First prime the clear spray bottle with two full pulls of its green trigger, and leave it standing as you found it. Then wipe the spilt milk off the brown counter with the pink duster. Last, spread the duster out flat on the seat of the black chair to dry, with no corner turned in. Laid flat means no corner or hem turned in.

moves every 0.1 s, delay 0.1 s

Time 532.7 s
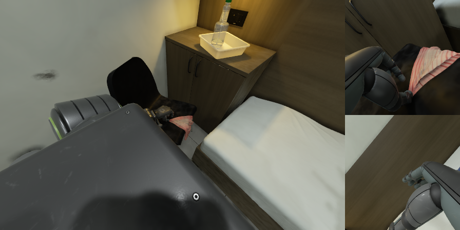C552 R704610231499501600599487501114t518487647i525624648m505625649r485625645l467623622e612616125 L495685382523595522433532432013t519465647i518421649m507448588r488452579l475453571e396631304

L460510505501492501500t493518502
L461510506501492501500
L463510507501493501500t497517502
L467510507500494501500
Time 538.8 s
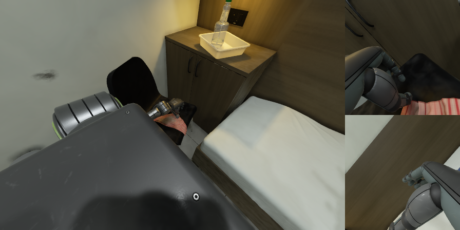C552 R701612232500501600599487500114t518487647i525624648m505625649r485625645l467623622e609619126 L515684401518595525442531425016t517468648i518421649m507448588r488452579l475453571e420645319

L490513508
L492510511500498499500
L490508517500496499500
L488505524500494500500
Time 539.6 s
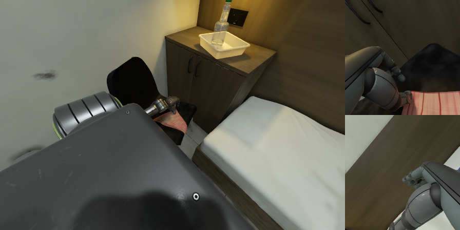C552 R701613232500501600599487500114t518487647i525624648m505625649r485625645l467623622e610619126 L508688413517595525449531419013t519465647i518421649m507448588r488452579l475453571e418642325

L477504528501491501500t498504501
L476505527501491501500t497504501
L475505526501491500500t497505501
L473505524500492500500
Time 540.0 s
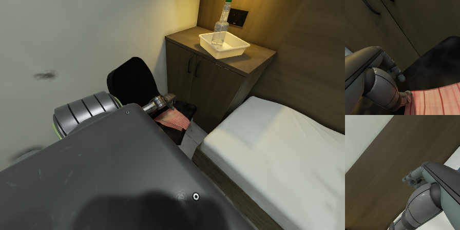C552 R701613232500501600599487500114t518487647i525624648m505625649r485625645l467623622e610619126 L501688422515595527457531415013t520465648i518421649m507448588r488452579l475453571e416639330

L472506523500492500500t496506501
L470505521500491501500
L469505520501491501500
L470505518501492501500t496506501
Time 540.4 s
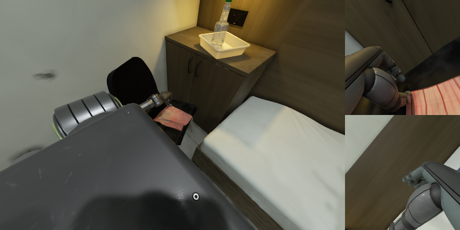C552 R701613232500501600599487500114t518487647i525624648m505625649r485625645l467623622e610619126 L493688430513595528465530411014t519466648i518421649m507448588r488452579l475453571e414635334

L473504515501493500500t496507501
L480504511
hold
hold
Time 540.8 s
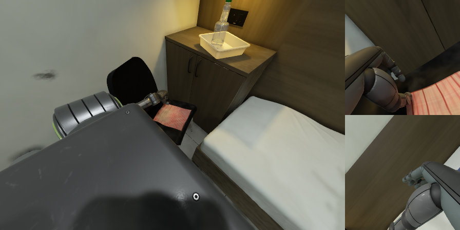C552 R701612232500501600599487500114t518487647i525624648m505625649r485625645l467623622e610619126 L485689434511595529471531409016t518468648i518421649m507448588r488452579l475453571e411632336

L497503501501499501500
hold
hold
Lt497504501
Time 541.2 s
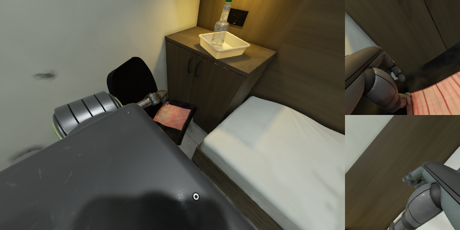C552 R701612232500501600599487500114t518487647i525624648m505625649r485625645l467623622e610619126 L484689435510595529471531409017t517468648i518421649m507448588r488452579l475453571e411632336

hold
L499497499t498509501i500496500
L499487499t498514500i500492500
L503474497500499500500t499518500i500490500
L510462495t501512499i500489500
L521455491500498500500t502503499
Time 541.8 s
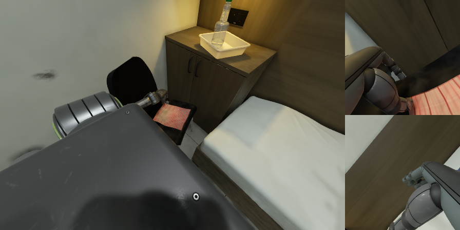C553 R701612232500501600599487500114t518487647i525624648m505625649r485625645l467623622e610619126 L484685434510595529472531409033t515481649i518413649m507448588r488452579l475453571e409630336

L530451487500497500500t502498500
L538449484500496500500
L541448483500496500500
L542448482500497500500
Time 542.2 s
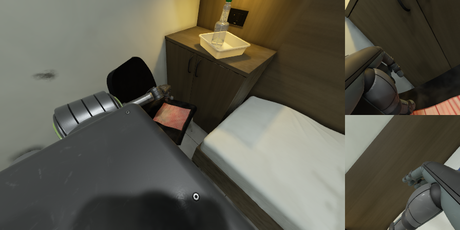C553 R701612232500501600599487500114t518487647i525624648m505625649r485625645l467623622e610619126 L493670431509595530475531408039t517484648i518406649m507448588r488452579l475453571e411629340

L542448482
L543448481501500500500
L543448481
L542448481501501499500
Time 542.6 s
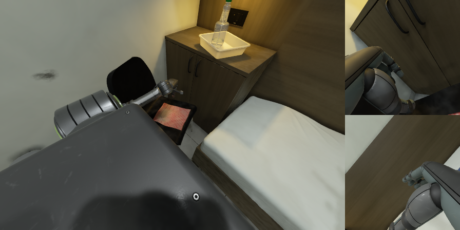C553 R701612232500501600599487500114t518487647i525624648m505625649r485625645l467623622e610619126 L507654425508595531477532408039t517483648i518406649m507448588r488452579l475453571e421631345

L542448482501502499500
L538453483501502499500
L532460486501502500500
L522472489501501500500
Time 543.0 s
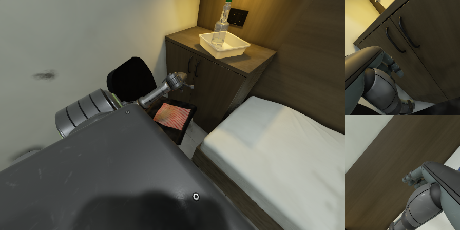C553 R701612232500501600599487500114t518487647i525624648m505625649r485625645l467623622e609619126 L521637419510594532476533409039t517483648i518406649m507448588r488452579l475453571e436633350

L512484494
hold
hold
hold
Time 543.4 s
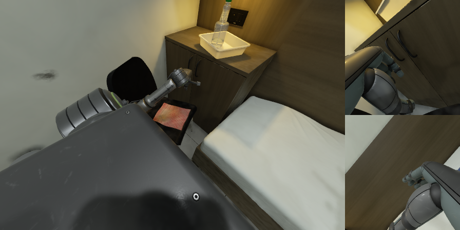C553 R701612232500501600599487500114t518487647i525624648m505625649r485625645l467623622e609619126 L526630416510594533475534409039t517483648i518406649m507448588r488452579l475453571e444633352

hold
hold
hold
hold
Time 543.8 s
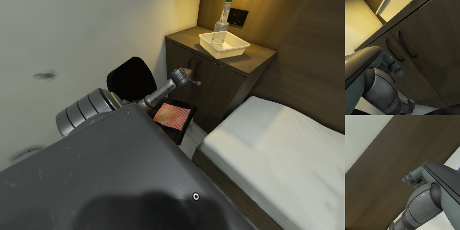C553 R701612232500501600599487500114t518487647i525624648m505625649r485625645l467623622e609619126 L527630416510594533475534409039t517483648i518406649m507448588r488452579l475453571e444633352

hold
hold
hold
hold
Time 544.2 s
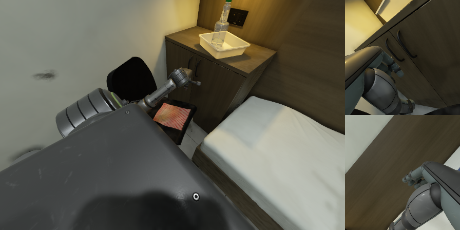C553 R701612232500501600599487500114t518487647i525624648m505625649r485625645l467623622e609619126 L527630416510594533475534409039t517483648i518406649m507448588r488452579l475453571e444633352

done
